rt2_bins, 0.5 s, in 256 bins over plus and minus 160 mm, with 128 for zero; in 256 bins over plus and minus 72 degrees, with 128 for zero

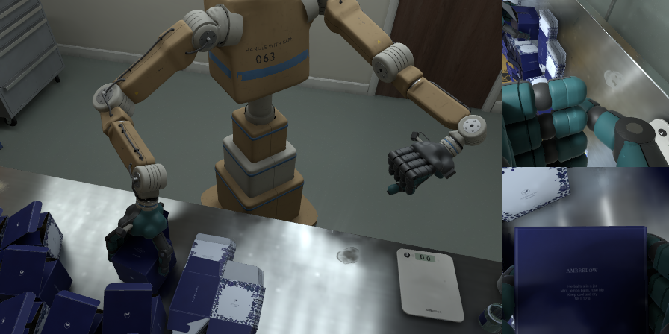R 421 -677 88, 19 -35 -92, -85 -53 3, 121, tips 0 -80 180, 43 67 183, 14 67 183, -14 67 183, -43 67 183. L 677 54 212, -14 -79 -59, 13 58 -81, 0, tips 0 0 181, 43 -9 145, 14 -9 145, -14 -9 145, -43 -9 145. Camera 1139 -732 1125, -60 36 -72, 52 85 0

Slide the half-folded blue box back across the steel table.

0 127 127 137 128 128 128 30 128 120 128 128 138 128 128 138 128 128 138 128 128 138 128 128 128 128 128 128 128 255 128 128 128 128 128 128 128 128 128 128 128 128 128 128 128
